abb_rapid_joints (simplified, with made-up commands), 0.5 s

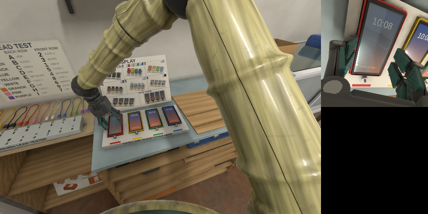R joints 136 -16 51 95 -43 -62 62, 589 247 904, 6 -24 -97, 24 -94 25, 70. Torso joints 534. Base. Camera 136 0 1391, 76 0 -65, 1 -100 0
MoveAbsJ [135.6,-15.5,50.9,95.3,-42.8,-61.8,62.1], v10, fine, tool0;
g_MoveTo 69.6;
Set_torso [533.6];
Set_base [0.0,0.0,0.0];

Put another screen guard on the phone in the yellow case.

MoveAbsJ [134.9,-15.7,51.9,94.6,-43.5,-62.6,62.9], v20, fine, tool0;
Set_base [-0.2,0.0,0.0];
